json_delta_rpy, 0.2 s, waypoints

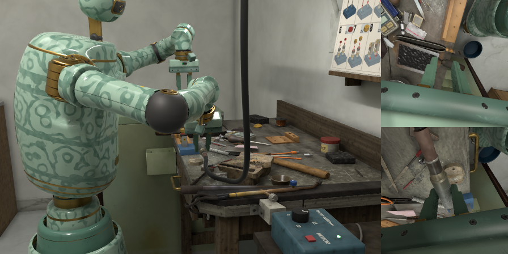R 442 -45 55, -3 42 -91, -99 -10 -1, 25. L 380 262 196, -1 0 -100, -99 -16 1, 26. Base. Camera 430 -1194 376, -2 98 -22, 100 1 -2

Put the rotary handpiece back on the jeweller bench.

{"right": {"position": {"x": -13.7, "y": -32.0, "z": -0.2}, "rotation": {"roll": -0.6, "pitch": 0.2, "yaw": -8.8}, "grip": 0.14}, "left": {"position": {"x": 0.0, "y": -0.3, "z": 0.2}}}
